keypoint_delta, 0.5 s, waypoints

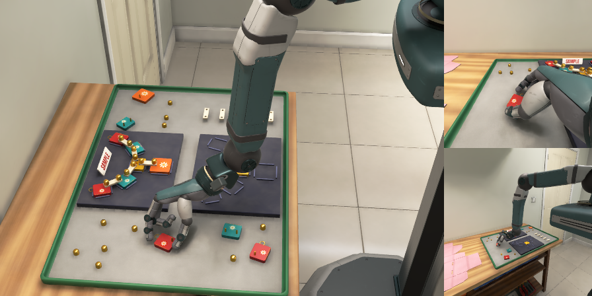R -127 918 775, -25 75 -62, -93 0 38, 27, tips 14 18 125, 15 76 126, 6 44 74. Base. Camera 945, -1 66 75, 100 1 0

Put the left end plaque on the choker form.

R502509501491497499501497496t500506500i500494500m500500500
